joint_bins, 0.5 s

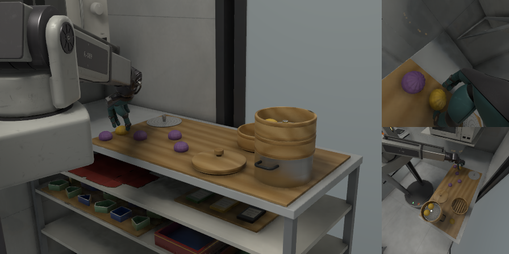R joints -43 73 179 31 -44 -72, 526 547 40, 22 2 -98, -8 100 0, 57, tips 15 11 122, 24 84 123, 7 84 123, -9 32 78, -18 32 70. Torso joints 697. Base. Camera -195 -826 523, 57 76 -31, 79 -61 -2

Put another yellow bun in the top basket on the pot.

128 124 131 130 131 125 121 128 132 128 128 122 128 128 123 128 128 128 128 128 128 128 128 128 128 128
